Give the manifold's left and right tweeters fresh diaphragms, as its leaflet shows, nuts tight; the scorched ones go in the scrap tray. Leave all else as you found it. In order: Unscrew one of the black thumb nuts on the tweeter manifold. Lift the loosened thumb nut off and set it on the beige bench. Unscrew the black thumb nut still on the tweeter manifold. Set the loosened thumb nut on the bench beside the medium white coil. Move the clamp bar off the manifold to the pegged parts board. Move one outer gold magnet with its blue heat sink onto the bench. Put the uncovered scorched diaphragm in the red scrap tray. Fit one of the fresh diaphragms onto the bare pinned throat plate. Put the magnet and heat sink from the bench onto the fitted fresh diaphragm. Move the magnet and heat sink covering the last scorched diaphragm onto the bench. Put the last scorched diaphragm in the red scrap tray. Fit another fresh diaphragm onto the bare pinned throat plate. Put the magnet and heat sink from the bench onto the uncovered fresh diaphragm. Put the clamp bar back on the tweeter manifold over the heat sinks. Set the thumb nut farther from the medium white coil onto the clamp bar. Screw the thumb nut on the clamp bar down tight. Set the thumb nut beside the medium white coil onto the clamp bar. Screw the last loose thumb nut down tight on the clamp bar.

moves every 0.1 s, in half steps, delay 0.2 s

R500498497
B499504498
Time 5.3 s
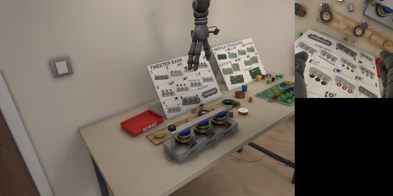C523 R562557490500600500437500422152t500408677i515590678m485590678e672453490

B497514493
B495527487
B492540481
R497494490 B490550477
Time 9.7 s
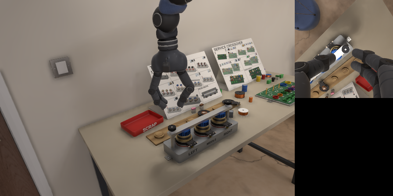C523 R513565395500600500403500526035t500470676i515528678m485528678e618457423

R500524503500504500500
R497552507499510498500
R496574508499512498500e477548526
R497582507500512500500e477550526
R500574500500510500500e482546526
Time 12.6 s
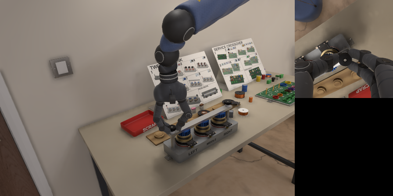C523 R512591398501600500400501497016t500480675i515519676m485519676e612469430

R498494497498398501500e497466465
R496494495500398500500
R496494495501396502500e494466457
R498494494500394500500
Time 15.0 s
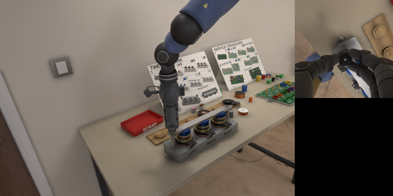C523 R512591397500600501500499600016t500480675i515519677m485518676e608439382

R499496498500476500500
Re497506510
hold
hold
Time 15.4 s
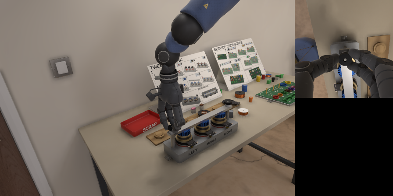C523 R512591397500600500463500593016t500480675i515519677m485518676e608438381

Rt500531484i500476490m500478491e498508511
Rt500513495i500490497m500490497e500510520
Rt500499500i500501500m500501500e500510524
R498496497500508500500t500498500i500502500m500501500e500510527
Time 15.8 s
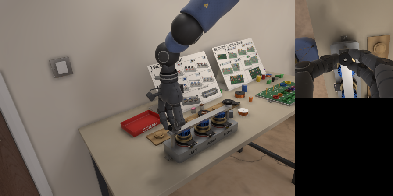C523 R512591397500600500463500593016t500480675i515519677m485518677e608439383

R498496497500546500500t500498500i500503500m500503500
R498496497500588500500t500497500i500504500m500503500
R498498497500608500500t500495500i500506500m500506500
R500498497502608499500t500495500m500506500
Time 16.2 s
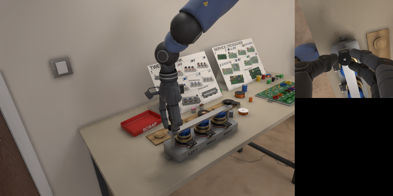C523 R511590398500600500497500600024t500476676i515522677m485522677e610441392

R500498497502598499500i500504501m500505501e499528543
R499498496502588499500e496520525
R498498497500586500500
R498498497500594500500e496526540
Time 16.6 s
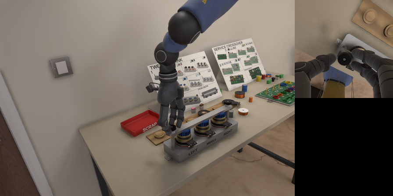C523 R511591398500600500566500575034t500471676i515528678m485528678e611446402

R499500498502600499500t500499501
R499498498502602499500
R502500499502604499500
R502498499502604499500e498538541
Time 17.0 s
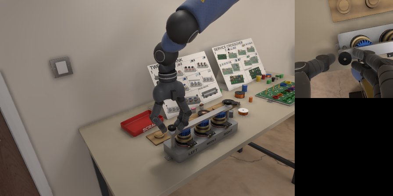C523 R511591398500600500600500510036t500470677i515528678m485528678e612452411

R500498497502602499500
R499498498502602499500e495538538
R499498498500602500500
R500498497500602500500e495538534
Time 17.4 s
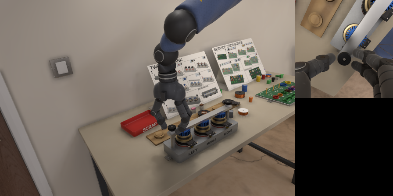C523 R511590398500600501583500444036t500470677i515528678m485528678e612458418

R502498499502600499500
R502498496502598499500
R502500496502598499500e494540529
R500498497500598500500
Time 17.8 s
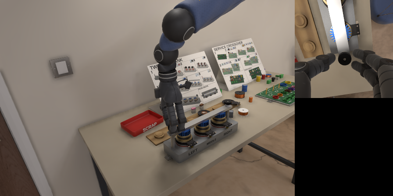C523 R511590398500600500520500402036t500470677i515528678m485528678e612465426

R500498497500598500500e495536524
R502498496500598497500
R501498494502598499500
R499500496500598500500e496536522
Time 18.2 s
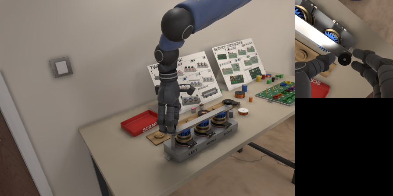C523 R512591398500600500447500415036t500470677i515528678m485528678e612473433

R500498497500598500500
R500496497502592499500
R500498497502556499500
R499500496500518500500
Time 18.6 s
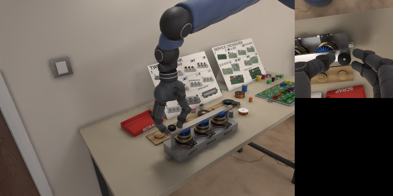C523 R512590398500600500402500482036t500470677i515528678m485528678e611482438

hold
hold
hold
R500498497
hold
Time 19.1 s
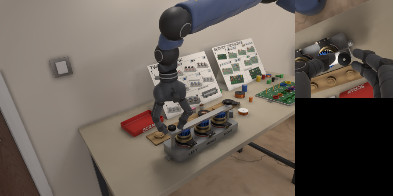C523 R512591398500600500401500489036t500470677i515528678m485528678e611483439

R502496499
hold
R500498497
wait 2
Rt500509500i500492500m500491500e499488491
R499498496t500513500i500488500m500488500
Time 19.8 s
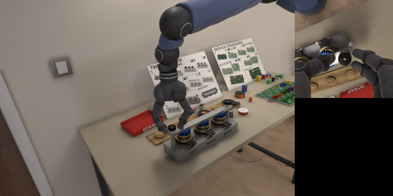C523 R512590398500600500401500489036t500470677i515528678m485528678e611483439

Rt500506500i500496500m500496500e497492492
Rt500509496i500494497m500494497
Rt500522489i500485493m500485493
R499498498500492500500t500534481i500475488m500475488
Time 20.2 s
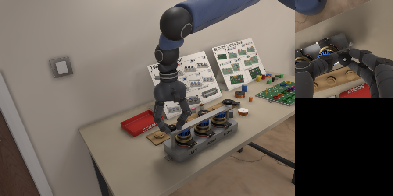C523 R512590398500600500401500489022t500477678i515521678m485521678e612480437

R499496498500458500500t500535480i500474488m500474488
R499496498500424500500t500536480i500473488m500473488e499478486
R497494500500408500500i500474489
R496494498500402500500t500535481e501470477
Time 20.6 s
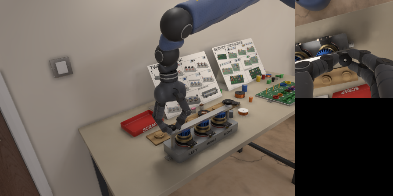C523 R512591398501600500408500460016t500480675i515518676m485519676e612478436

R496494498500400500500
R498494497501400502500e498468474
R496494495498402501500e500464473
R496494495498400501500
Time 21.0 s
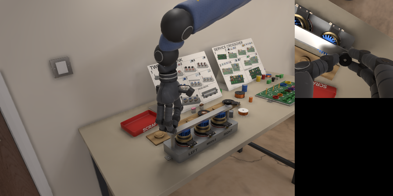C523 R512591399501600500459500409016t500480675i515518676m485519676e612470430

R496494495500398500500
R498494494501396502500e496466464
R498494494501396502500
R500494493500398500500e497466462
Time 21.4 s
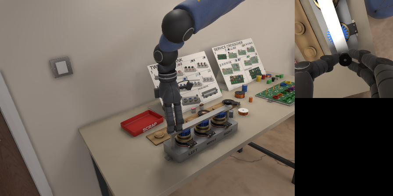C523 R511591399501600500534500406016t500480675i515518676m485519676e612462424

R500494493498398501500
R500494493498396501500e497468458
R501494492500394500500
R501494492500392500500
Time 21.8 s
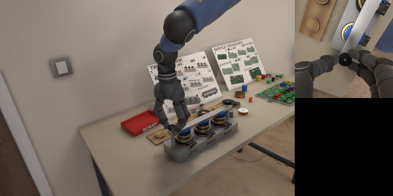C523 R511591398501600500590500457016t500480675i515518676m485519677e612455415

R503496493498392501500e496470456
R503496493498392501500
R504496495500392500500
R504494495498392501500
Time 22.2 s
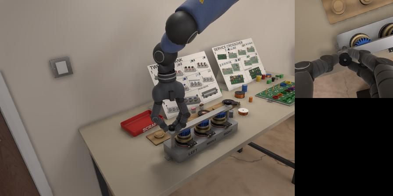C523 R511591398500600501593499536016t500480675i515518676m485519677e611447404

R504496495498392501500e494476450
R505496496498392501500
R505494496500394500500
R503496498500394500500
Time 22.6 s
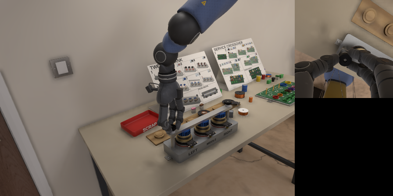C523 R511591397500600500538500593016t500480675i515518676m485519677e610442392

R503494498498398501500
R504494499498404501500e492494471
R503496500498432501500e496500491
R502496499500470500500
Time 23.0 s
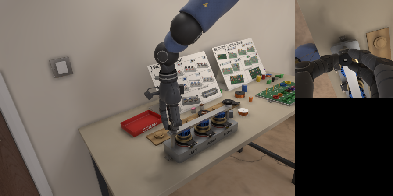C523 R512591397500600500471499596016t500480675i515518676m485519677e608439384

hold
hold
Rt500525488i500482493m500480492e500508520
Rt500508497i500495498m500494498
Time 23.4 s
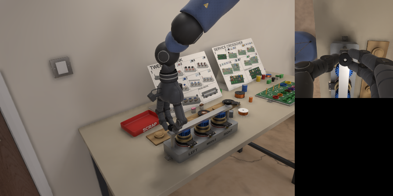C523 R512591397500600501450499587016t500480675i515518676m485519677e608438381

R500496500t500499500i500501500m500501500e502510526
R500496500500506500500t500498500i500502500m500502500e501512532
R499496498500544500500t500498500i500503500m500503500
R500498497500586500500t500497500i500505500m500504500
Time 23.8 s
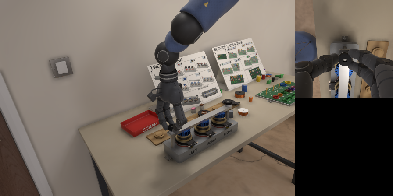C523 R512590398500600500452499588021t500477676i515520677m485521677e609439386

R500498497500604500500t500495500i500507501m500506501
R500498497500608500500t500493500m500505501
R499498496502608499500t500496501i500504501
R498498497502606499500e496532545
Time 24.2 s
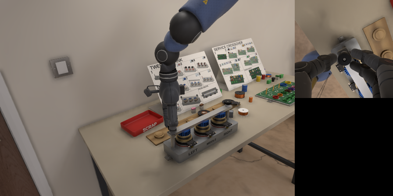C523 R512590398499600500523500597032t500472676i515526677m485526678e611444399

R498498497502606499500m500501500
R498498497500608500500i500501500
R499498498500606500500e497538544
R500498500502602499500
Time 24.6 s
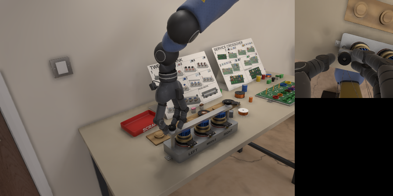C523 R511590398500600501581500558035t500470677i515527678m485528678e612448407

R500498497502602499500
R499498496502602499500
R500500497502602499500e494538536
R500498497500602500500
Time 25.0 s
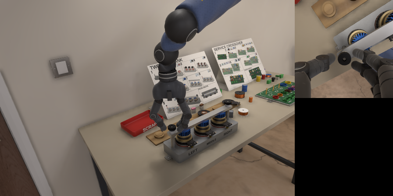C523 R511590398500600501596500473036t500470677i515528678m485528678e612458419

R500498500500602500500e495538534
R502500499500602497500
R500498497502600499500
R500498497502594499500e494538526
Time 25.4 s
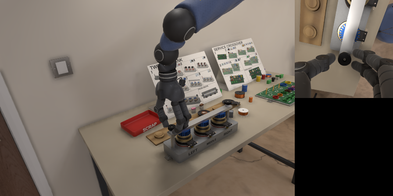C523 R511590398500600500558500418036t500470677i515528678m485528678e613464425

R500498497500588500500e495522514
R500498497500586500500e494516509
R501496494502590499500
R502498496502594499500
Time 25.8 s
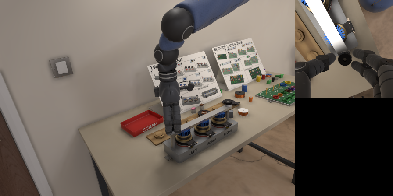C523 R511590398500600500482500402036t500470677i515528678m485528678e612471431

R500500497500596500500e495538524
R500500497500598500500
R502498496500598500500e494534519
R499498496500598500500
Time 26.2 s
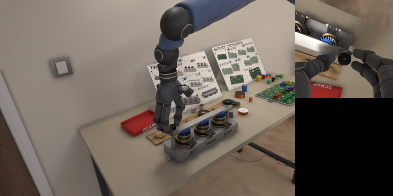C523 R512590398500600500427500432036t500470677i515528678m485528678e612476435

R499498496502586499500
R500500497502548499500
hold
hold
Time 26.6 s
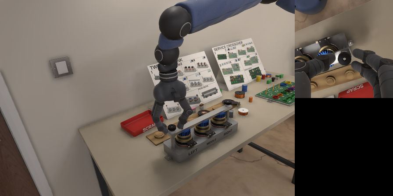C523 R512590398500600500400500493036t500470677i515528678m485528678e611484439

R501496494t500503500i500499500m500498500e500490493
Rt500511500i500490500m500490500e502482489
Rt500512500i500488500m500488500
Rt500506500m500490500
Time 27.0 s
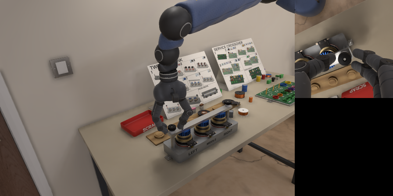C523 R512590398500600500400500493033t500471677i515528678m485527678e611483439

Rt500500499m500499500
R500500497500492500500t500509496i500496498m500495497
R500500497500458500500t500521491i500488495m500487494e500490493
R499498498500422500500t500530487i500482492m500480492
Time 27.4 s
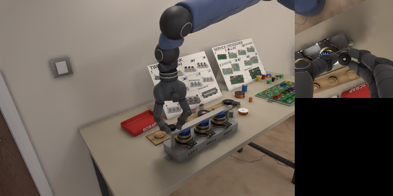C523 R512590398500600500400500492021t500476678i515519679m485520679e611481438

R499496498500406500500t500534483i500477490m500475490e499472481
R498496497500402500500t500537480i500474488m500472488
R498496497500402500500e500468476
R498496497498402501500t500535481i500476489
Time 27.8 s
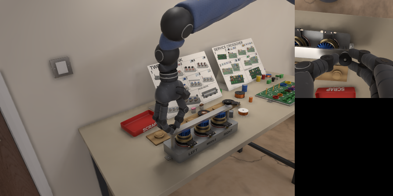C523 R512590398500600500427501432016t500480676i515517677m485519678e612475434

R496496495498400501500t500534482m500473488e498470474
R496496495500402500500
R498496494500402500500
R497496492500400500500e497468468
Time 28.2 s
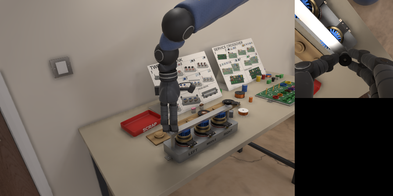C523 R512590399501600500492500400016t500480676i515517677m485519678e612467428

R497496492500398500500e497464462
R499496491500396500500e497466462
R500496493498396501500e497468462
R500496493498398501500t500533483i500477490m500474489
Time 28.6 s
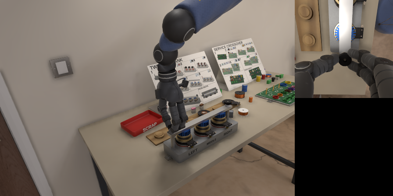C523 R511590399501600501556500417016t500480676i515517677m485519678e612461422

R501496492500398500500
R501496492500396500500e494470457
R501496492498394501500
R503496490498392501500e494470455
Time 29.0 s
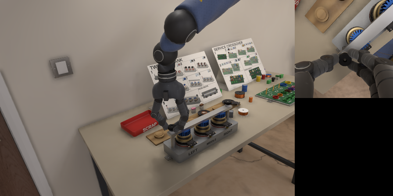C523 R511590398501600501598499481016t500479676i515517677m485519678e612454414

R504496492500392500500e493470449
R504496492500392500500e493474449
R505496494498392501500e494478450
R504496495498392501500
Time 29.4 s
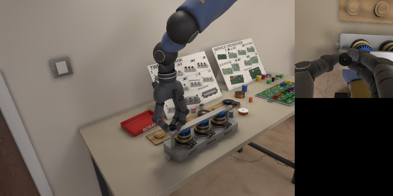C523 R511590398500600501581499559016t500480676i515517677m485519678e611446403

R504496495500392500500
R505496496500394500500
R503496498498398501500
R503496498498402501500
